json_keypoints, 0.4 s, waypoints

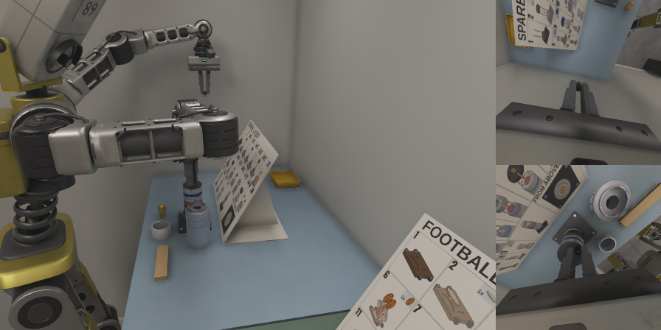R 380 -21 1014, 0 0 -100, -81 -59 0, 12. L 550 262 1232, 0 0 -100, -94 33 0, 10. Base. Camera 87 -863 1397, 47 81 -35, 87 -50 1
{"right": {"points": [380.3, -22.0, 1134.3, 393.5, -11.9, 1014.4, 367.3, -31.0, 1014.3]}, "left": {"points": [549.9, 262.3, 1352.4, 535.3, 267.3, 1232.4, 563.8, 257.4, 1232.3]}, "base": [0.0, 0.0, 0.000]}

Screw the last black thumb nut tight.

{"right": {"points": [379.7, -23.3, 1134.3, 397.5, -10.1, 1014.4, 362.1, -35.2, 1014.2]}, "left": {"points": [549.4, 262.0, 1352.6, 539.7, 265.4, 1232.6, 558.6, 258.8, 1232.6]}}
